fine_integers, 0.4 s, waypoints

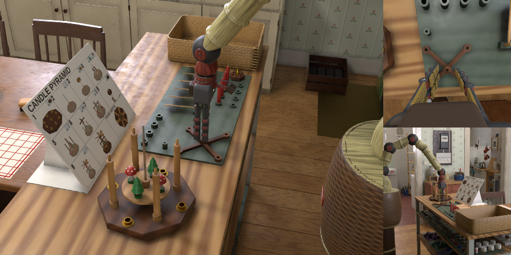R 585 -137 68, 0 0 -100, -3 -100 0, 46. Base. Camera 365 1044 907, 18 -80 -57, -97 -23 2
58464,-13675,6796,-31368,439,21,4600,0,0,0

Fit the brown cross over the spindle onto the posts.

58369,-13705,3995,-31361,577,63,4600,-7,-4,2
